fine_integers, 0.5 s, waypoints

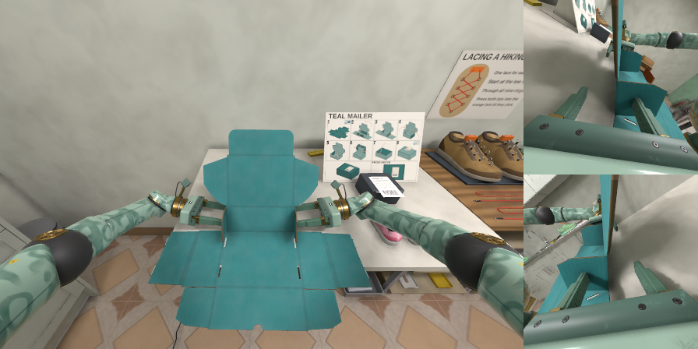R 560 -125 899, 0 97 -23, 95 -7 -29, 80. L 568 135 898, -2 -97 -23, -95 -5 29, 80. Base. Head 0 38. Camera 150 0 1394, 79 0 -61, 0 -100 0
55990,-12534,89922,-15291,-11215,-8852,8022,56758,13480,89750,15162,-11377,8688,8026,0,0,0,-16,6621

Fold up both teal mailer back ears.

55533,-9598,90120,-14700,-11191,-8788,8032,56256,10408,89857,14602,-11341,8642,8032,-23,-7,0,107,6780
